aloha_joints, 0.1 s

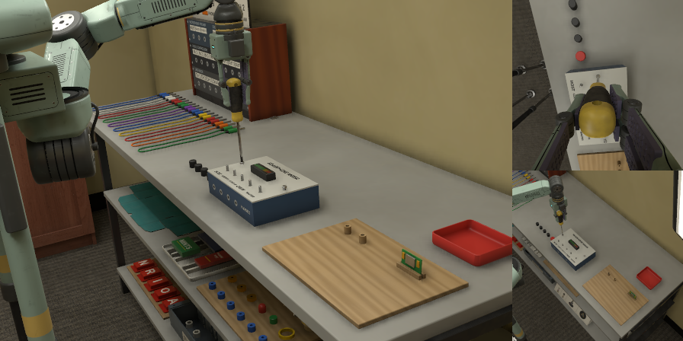R joints -73 115 74 99 62 101 -113, 663 136 225, -1 0 -100, 99 -16 -1, 30. Torso joints 610. Base. Camera -8 -1182 576, 44 83 -34, 86 -50 -8
[-1.277, 2.007, 1.290, 1.737, 1.082, 1.756, -1.972, 0.25, 0.610, 0.000, 0.000, 0.000]

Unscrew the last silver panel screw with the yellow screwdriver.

[-1.291, 2.029, 1.307, 1.747, 1.066, 1.725, -2.474, 0.16, 0.610, 0.000, 0.000, 0.000]
